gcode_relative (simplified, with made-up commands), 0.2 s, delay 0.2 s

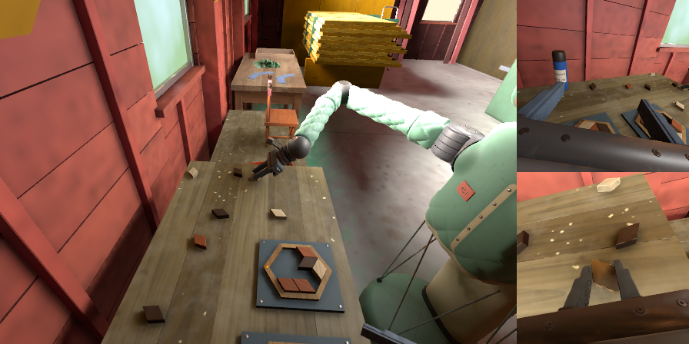R 829 -273 44, 78 -1 -62, -1 -100 0, 34. L 699 444 239, 85 -51 -11, -52 -84 -12, 110. Base. Camera 857 552 657, -4 -81 -59, -100 3 3

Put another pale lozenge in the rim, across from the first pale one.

T1 G91 G1 X-6.0 Y46.7 Z9.7 A-0.2 B1.9 C6.4 S29.5
T2 G91 G1 X0.1 Y0.8 Z-0.5
